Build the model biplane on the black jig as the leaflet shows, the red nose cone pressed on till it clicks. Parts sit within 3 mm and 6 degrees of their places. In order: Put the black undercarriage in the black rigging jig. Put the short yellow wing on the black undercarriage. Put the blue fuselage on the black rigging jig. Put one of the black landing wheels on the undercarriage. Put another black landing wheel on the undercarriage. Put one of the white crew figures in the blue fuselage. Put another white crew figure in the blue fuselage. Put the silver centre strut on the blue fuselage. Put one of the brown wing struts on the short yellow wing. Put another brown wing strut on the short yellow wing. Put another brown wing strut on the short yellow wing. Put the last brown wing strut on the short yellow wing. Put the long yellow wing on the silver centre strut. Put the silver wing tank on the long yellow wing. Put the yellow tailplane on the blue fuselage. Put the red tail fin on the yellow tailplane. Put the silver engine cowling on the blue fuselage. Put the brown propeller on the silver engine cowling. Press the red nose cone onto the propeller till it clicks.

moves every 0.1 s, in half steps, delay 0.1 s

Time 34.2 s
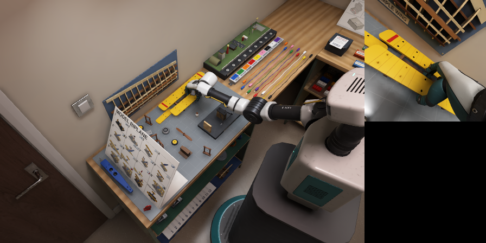C555 R499796501501600500428500570055t515512624i524582625m507582625r490540566l479539560e570735425

Rt501517498i499492500
Rt501516497i499489499m499490498r500500497l501501497
Rt501516498r500500497
Rl500500498
Rm500491499r500500497l500500498
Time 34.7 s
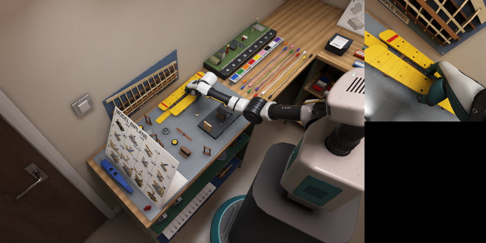C555 R499796501501600500428500570051t515515624i523581625m506581625r490540561l479540555e570735425

Rt501517497l500500498
R501492496
R501488496r500501498l500501498
R501480496
R503470495
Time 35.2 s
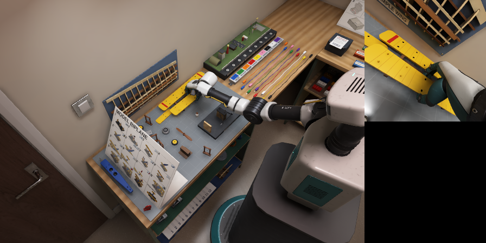C555 R499794500501600500428500570051t515514624i523580625m506580625r490541558l479540552e571736425

R508456490t500518497r499501498l500501499
R515444483
R524430475
R530422466r500502499
R540418454498498500500
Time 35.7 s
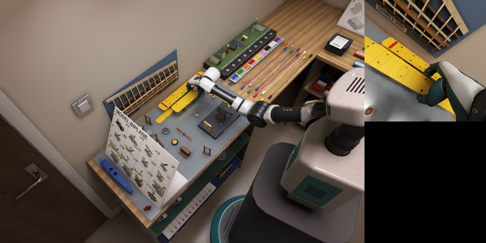C555 R504781497501600501428500570051t514515624i523580625m506581625r490542556l478541551e578742423

R549424444
R558436438
R565450433
R570468426
R575480421
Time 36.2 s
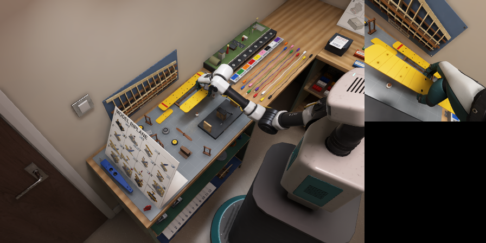C555 R518768482500600500428500569051t514515624i523580625m506581625r490543556l478541551e593752419

R575492419498498500500
R573498421
R565504431
R555508443
R539512458
